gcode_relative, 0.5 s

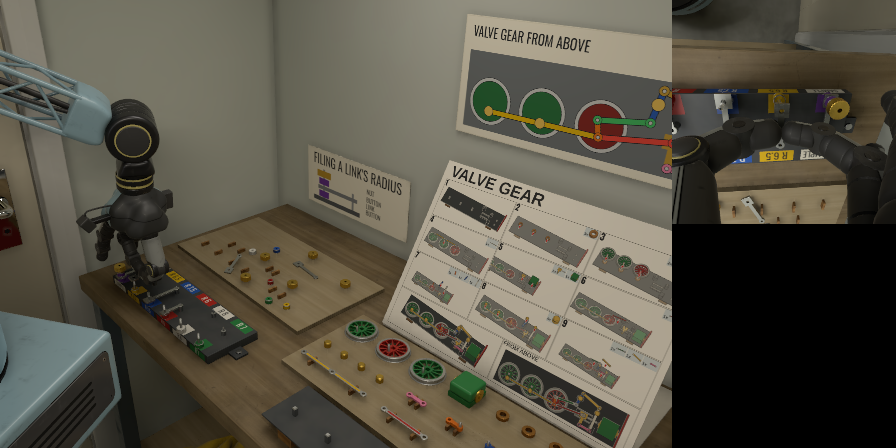R 616 149 49, 6 11 -99, 53 84 13, 0, tips 0 -14 158, 30 99 175, 0 7 161, -30 99 174. Base. Camera -212 -430 612, 87 23 -44, 26 -97 1

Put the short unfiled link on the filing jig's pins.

G91 G1 X0.1 Y0.5 Z-11.2 A0.0 B0.0 C0.2 S0.0
M100 (thumb) 0.0 1.0 -0.3
M100 (index) 0.0 -1.0 0.1
M100 (ring) 0.0 -0.9 0.4
